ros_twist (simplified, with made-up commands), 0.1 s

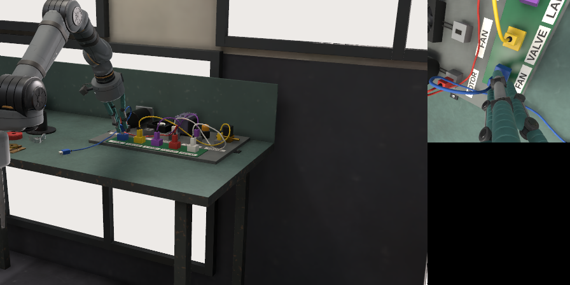R 666 -78 68, 41 0 -91, -45 -87 -20, 17. Base. Camera -859 -1101 555, 88 38 -29, 41 -91 3

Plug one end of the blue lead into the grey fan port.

twist: {linear: {x: 0.001, y: 0.001, z: 0.064}, angular: {x: 0.00, y: 0.00, z: 0.00}}
gripper: {position: 0.000}
cmd_vel: {linear: {x: 0.000, y: 0.000}, angular: {z: 0.00}}
